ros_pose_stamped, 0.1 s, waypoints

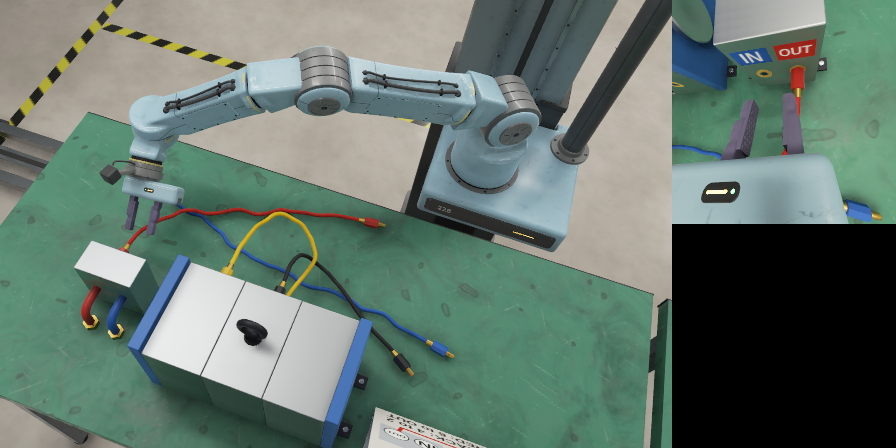R 529 -596 100, 83 9 -55, 10 -99 -1, 30. Base. Camera 965 -98 1069, -51 -13 -85, -34 94 6
pose: {position: {x: 0.5287, y: -0.5963, z: 0.1002}, orientation: {x: -0.880, y: -0.043, z: -0.472, w: 0.028}}
gripper: {position: 0.0302}
base: {forward: 0.0000, left: 0.0000, turn_left: 0.000}

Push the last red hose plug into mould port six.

pose: {position: {x: 0.4917, y: -0.5529, z: 0.1257}, orientation: {x: -0.873, y: -0.131, z: -0.463, w: 0.075}}
gripper: {position: 0.0342}
base: {forward: 0.0000, left: 0.0003, turn_left: 0.000}
